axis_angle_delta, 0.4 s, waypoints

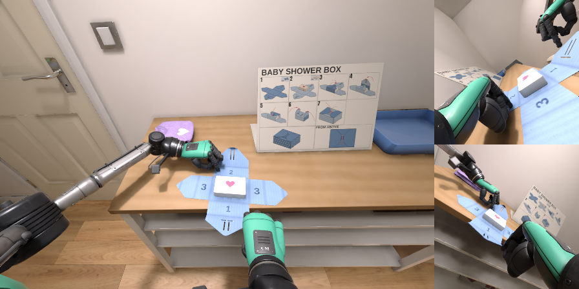R 347 7 38, 38 7 -92, 91 15 38, 0, tips 21 44 81, 18 48 124, 6 43 74, -10 40 66, -22 39 60. L 544 131 12, 9 -59 -80, -12 79 -60, 0, tips 21 -44 81, 18 -43 123, 6 -44 75, -10 -40 66, -23 -39 60. Base. Camera 167 21 470, 72 21 -66, 24 -97 -5

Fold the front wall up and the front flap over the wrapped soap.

right position: 1.3 1.3 -1.8; rotation: 0.10 -0.99 -0.04 2.5; thumb: 0.0 0.0 0.0; index: 0.0 0.0 0.0; middle: 0.0 0.0 0.0; ring: 0.0 0.0 0.1; little: 0.0 0.0 0.0
left position: 0.0 0.2 -0.5; rotation: 0.92 0.38 0.05 0.4; thumb: 0.0 0.0 0.0; index: 0.2 0.8 -0.4; middle: 0.0 0.0 0.0; ring: 0.0 0.0 0.0; little: 0.0 0.0 0.1
base: 0.0 0.0 0.0
